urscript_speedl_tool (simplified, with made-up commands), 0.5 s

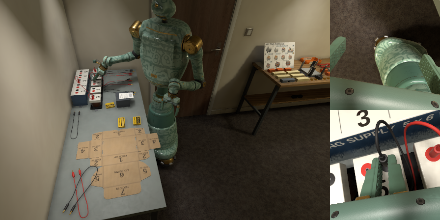R -569 921 1507, -63 76 -14, -18 3 98, 10. L 84 915 1099, -11 98 -16, -85 -1 53, 110. Base. Camera 1036, 4 64 77, 100 -6 0

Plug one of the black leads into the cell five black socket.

right: speedl(in_tool([-0.029, 0.001, 0.035, 0.00, 0.00, 0.00]), a=5)
right: rq_move(255)
left: speedl(in_tool([0.000, 0.000, 0.000, 0.00, 0.00, 0.00]), a=5)
left: rq_move(0)
set_base([0.000, 0.000, 0.000])
